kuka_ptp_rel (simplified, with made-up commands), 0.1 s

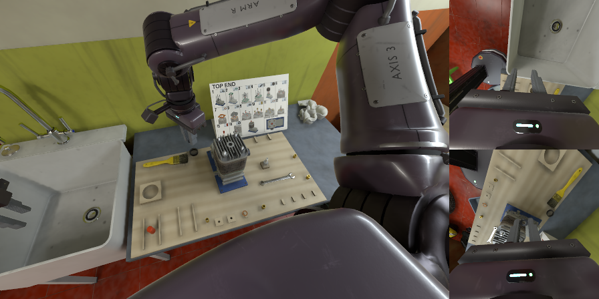R joints 126 25 -119 102 -71 29 51, 479 -103 1102, 0 1 -100, 92 38 0, 17. L joints 132 57 -138 100 -75 19 29, 477 362 1053, 0 0 -100, 99 -13 0, 30. Torso joints 792. Base. Head -28 52. Camera 124 -33 1496, 54 -29 -79, -47 -88 0

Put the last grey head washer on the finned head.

R: PTP_REL {A1 -0.02, A2 -0.12, A3 0.03, A4 -0.07, A5 -0.02, A6 0.02, A7 0.05}
R: GRIP(0.0)
L: PTP_REL {A1 -0.01, A2 0.05, A3 -0.04, A4 -0.07, A5 0.02, A6 0.01, A7 -0.11}
SET_base({forward -4.3, left 0.8, turn_left -2.92})
